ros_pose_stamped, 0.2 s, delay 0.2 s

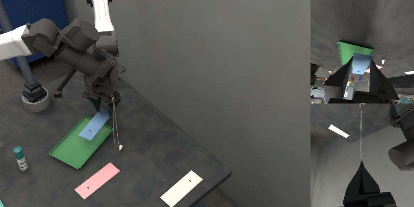R 401 29 294, 44 60 -67, -84 53 -8, 0. L 276 109 74, 12 -43 -89, 96 28 0, 49. Camera 993 -470 997, -46 55 -69, 74 67 4
right_pose: {position: {x: 0.4013, y: 0.0295, z: 0.2943}, orientation: {x: -0.454, y: 0.793, z: 0.163, w: 0.372}}
right_gripper: {position: 0.0000}
left_pose: {position: {x: 0.2761, y: 0.1087, z: 0.0736}, orientation: {x: 0.583, y: 0.779, z: -0.141, w: 0.184}}
left_gripper: {position: 0.0487}

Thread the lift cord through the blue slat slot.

right_pose: {position: {x: 0.3741, y: 0.0313, z: 0.3302}, orientation: {x: -0.384, y: 0.804, z: 0.163, w: 0.423}}
left_pose: {position: {x: 0.3106, y: 0.1156, z: 0.0981}, orientation: {x: 0.586, y: 0.776, z: -0.136, w: 0.190}}
left_gripper: {position: 0.0387}
